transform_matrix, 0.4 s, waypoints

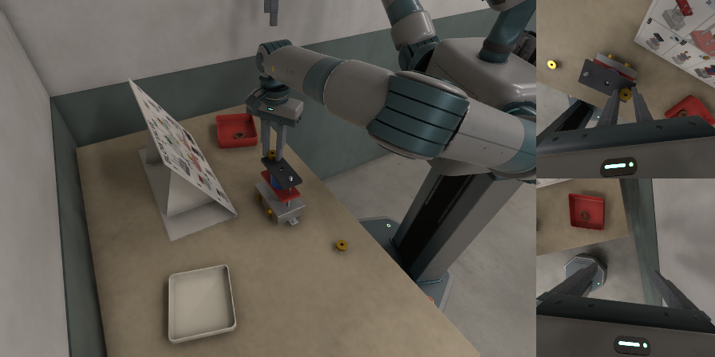R 522 -501 346, 0 0 -100, 0 -100 0, 128. L 590 19 160, 0 0 -100, 82 -57 0, 28. Base. Camera 705 638 694, -12 -70 -71, -99 15 2
right matrix: 1.000 0.000 -0.002 0.522 0.000 -1.000 0.002 -0.501 -0.002 -0.002 -1.000 0.346; gripper: 0.128
left matrix: 0.571 0.821 -0.002 0.590 0.821 -0.571 -0.001 0.019 -0.002 -0.001 -1.000 0.160; gripper: 0.028
base: 0.000 0.000 0.000

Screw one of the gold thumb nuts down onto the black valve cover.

right matrix: 1.000 0.000 -0.002 0.522 0.000 -1.000 0.003 -0.501 -0.002 -0.003 -1.000 0.346
left matrix: 0.934 0.358 -0.001 0.589 0.358 -0.934 -0.002 0.019 -0.002 0.001 -1.000 0.160; gripper: 0.022
